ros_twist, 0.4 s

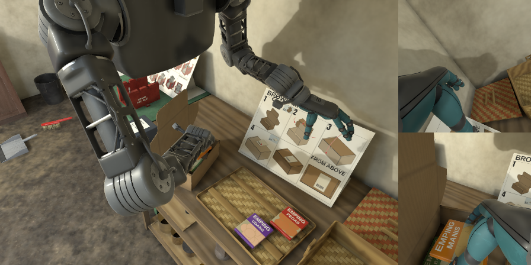R 37 91 118, -42 -1 -91, -6 100 1, 55, tips 15 -2 125, 15 92 126, 7 44 63, -10 42 56. L 432 252 302, 36 11 -93, -90 -24 -37, 96, tips 15 12 123, 21 -106 124, 4 -106 125, -13 -107 122. Base. Camera 562 -467 832, -52 57 -64, 74 67 0

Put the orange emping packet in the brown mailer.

right_twist: {linear: {x: -0.066, y: -0.011, z: -0.150}, angular: {x: -0.03, y: -0.02, z: 0.27}}
right_gripper: {position: 0.041}
right_thumb: {thumb_x: 0.004, thumb_y: 0.002, thumb_z: -0.001}
right_index: {index_x: 0.000, index_y: 0.000, index_z: 0.000}
right_middle: {middle_x: 0.000, middle_y: 0.002, middle_z: 0.000}
right_ring: {ring_x: 0.000, ring_y: 0.002, ring_z: -0.002}
left_twist: {linear: {x: 0.000, y: 0.000, z: 0.000}, angular: {x: 0.00, y: 0.00, z: 0.00}}
left_gripper: {position: 0.096}
left_thumb: {thumb_x: 0.000, thumb_y: 0.000, thumb_z: 0.000}
left_index: {index_x: 0.000, index_y: 0.000, index_z: 0.000}
left_middle: {middle_x: 0.000, middle_y: 0.000, middle_z: 0.000}
left_ring: {ring_x: 0.000, ring_y: 0.000, ring_z: 0.000}
cmd_vel: {linear: {x: 0.000, y: 0.000}, angular: {z: 0.000}}
